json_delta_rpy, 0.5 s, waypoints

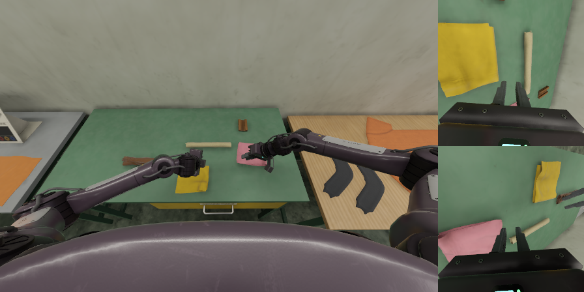R 492 -138 992, 20 55 -81, -3 83 56, 20. L 473 93 1000, 56 -11 -82, 80 -16 57, 20. Base. Head 0 56. Camera 127 -1 1642, 56 0 -83, 0 -100 0

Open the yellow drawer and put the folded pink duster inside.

{"right": {"position": {"x": 0.1, "y": -1.1, "z": -0.3}}, "left": {"position": {"x": -0.2, "y": -0.9, "z": 0.4}, "rotation": {"roll": 0.1, "pitch": 0.0, "yaw": 0.0}}, "base": {"forward": 75.3, "left": -82.3, "turn_left": 0.2}}
